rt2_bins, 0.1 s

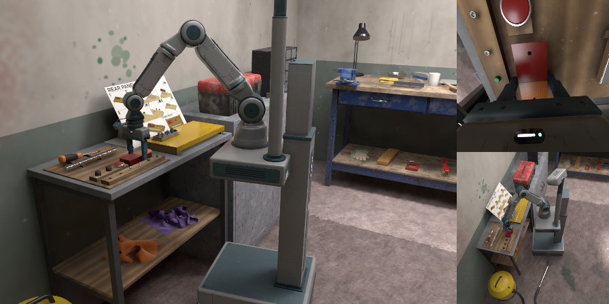R 471 246 879, -1 0 -100, 97 -24 -1, 64. Base. Camera -361 1606 1433, 29 -90 -33, -95 -31 0

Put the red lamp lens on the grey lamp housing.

0 128 128 128 128 128 128 106 128 128 128
